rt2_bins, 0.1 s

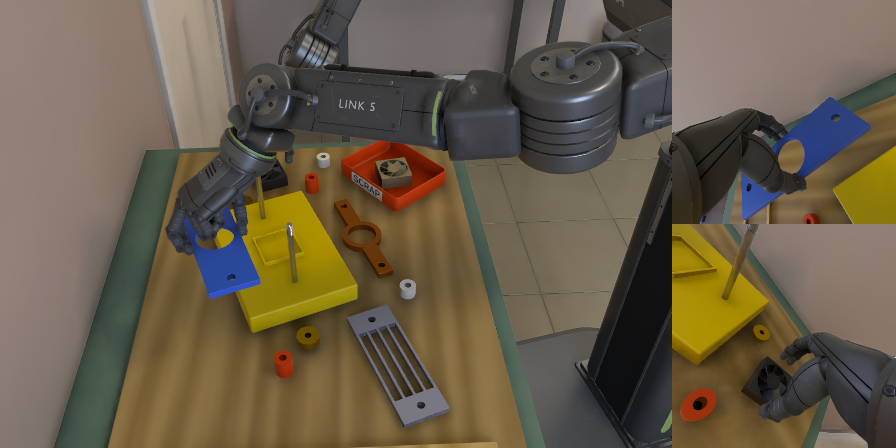R 599 -260 50, 0 0 -100, 99 13 0, 64, tips 13 1 105, 20 77 105, 6 77 105, -8 34 56, -18 33 50. L 708 67 196, 0 0 -100, -99 -14 0, 54, tips 12 -5 105, 20 -72 105, 5 -72 105, -9 -36 47, -18 -35 43. Base. Camera 699 706 757, -16 -73 -66, -97 24 -3

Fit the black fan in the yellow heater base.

0 128 128 125 128 128 128 78 128 128 128 128 127 128 128 127 128 128 128 128 128 128 128 128 128 128 128 128 128 130 128 128 128 128 128 128 128 128 128 128 128 128 128 128 128 128 128 128
